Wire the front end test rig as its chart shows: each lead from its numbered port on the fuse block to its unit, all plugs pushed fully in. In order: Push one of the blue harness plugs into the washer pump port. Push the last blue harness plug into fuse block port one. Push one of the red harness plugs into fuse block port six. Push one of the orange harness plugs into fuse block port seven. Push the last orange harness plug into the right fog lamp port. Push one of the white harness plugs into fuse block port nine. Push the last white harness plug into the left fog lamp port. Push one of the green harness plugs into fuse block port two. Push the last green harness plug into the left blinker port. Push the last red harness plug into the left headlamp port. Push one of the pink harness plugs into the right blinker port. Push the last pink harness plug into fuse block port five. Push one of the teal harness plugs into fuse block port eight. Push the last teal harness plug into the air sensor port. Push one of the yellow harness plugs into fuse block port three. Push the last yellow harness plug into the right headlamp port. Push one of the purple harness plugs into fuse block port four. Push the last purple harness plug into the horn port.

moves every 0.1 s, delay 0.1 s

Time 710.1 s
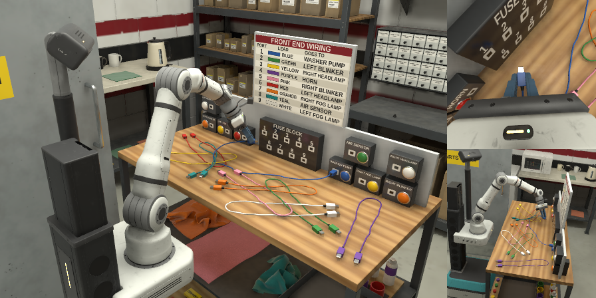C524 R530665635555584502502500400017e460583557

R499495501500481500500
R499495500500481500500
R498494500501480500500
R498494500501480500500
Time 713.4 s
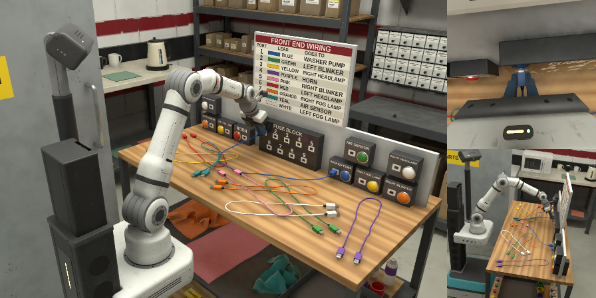C524 R541662649538585537571500429017e469585556

R508499508
R508499508
R501501501500500500500
R501500501502500499500
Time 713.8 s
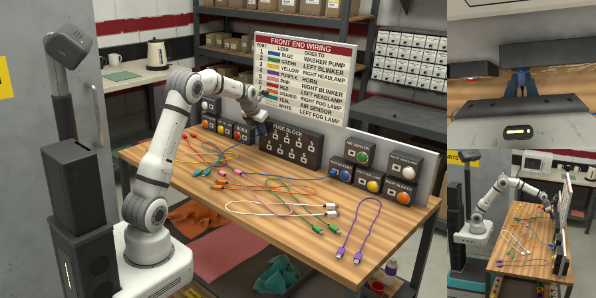C524 R542662650537586536571500429017e470586557

hold
hold
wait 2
R501499501501500499500
R500499501
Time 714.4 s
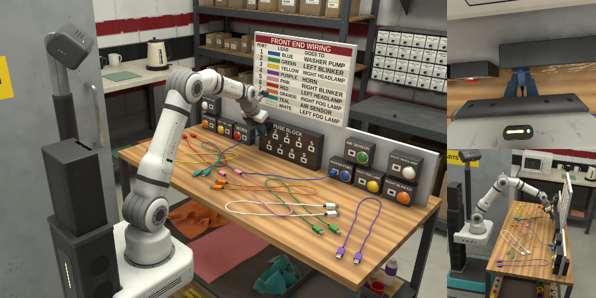C524 R542662650537585538571500429017e469585556

hold
hold
R500499500501499500512
hold
hold
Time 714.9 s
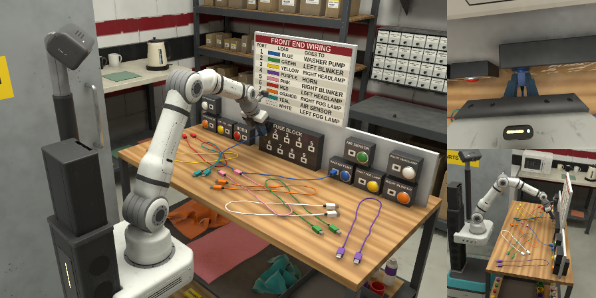C524 R542663650537585538571500429017e469585556

R500500500500500499500
R497495498
R492485495
R483475493501497500500
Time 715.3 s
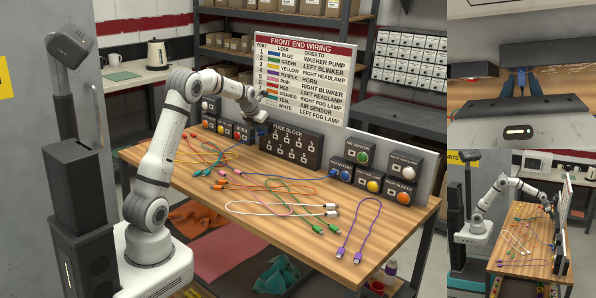C524 R542662650538584538571500430029e468585555

R472469495501492500500
R465474501501487499500
R464487511501483499500
R465501519501481499500
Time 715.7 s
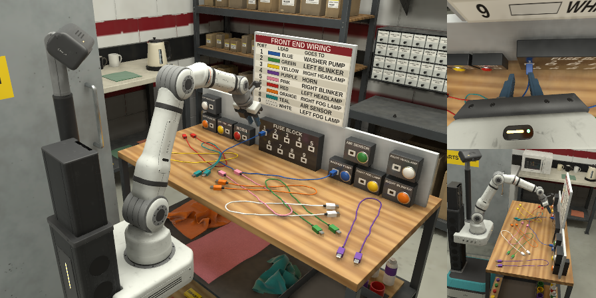C524 R531651648534583544578501437029e462579548

R467507522501481499500
R467508522502481499500
R467508522502481499500
R467508522502481499500
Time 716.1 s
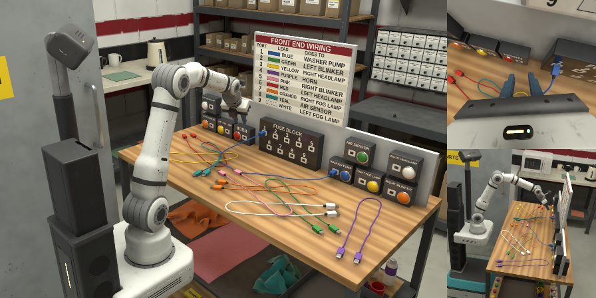C524 R517652657522582553592500461029e459579549

R466508521502480500500
R466508521502480500500
R466508521502481500500
R466508521502481500500
